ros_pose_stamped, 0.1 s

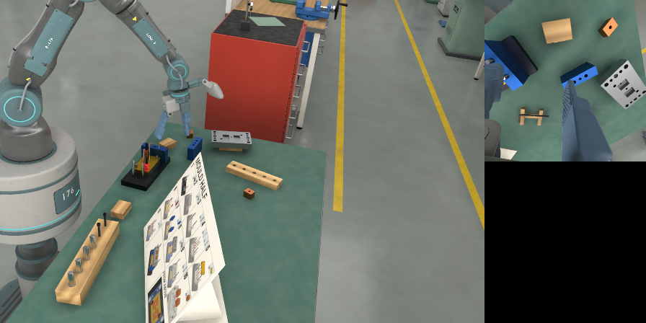R 453 296 110, 13 11 -99, 73 67 16, 90. Base. Camera 906 -1093 924, -14 83 -53, 97 23 11
pose: {position: {x: 0.4534, y: 0.2963, z: 0.1102}, orientation: {x: 0.402, y: 0.912, z: 0.074, w: 0.037}}
gripper: {position: 0.0900}
base: {forward: 0.0000, left: 0.0000, turn_left: 0.000}

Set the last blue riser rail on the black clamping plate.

pose: {position: {x: 0.4684, y: 0.3307, z: 0.1096}, orientation: {x: 0.245, y: 0.965, z: 0.091, w: 0.026}}
base: {forward: 0.0001, left: 0.0001, turn_left: 0.000}
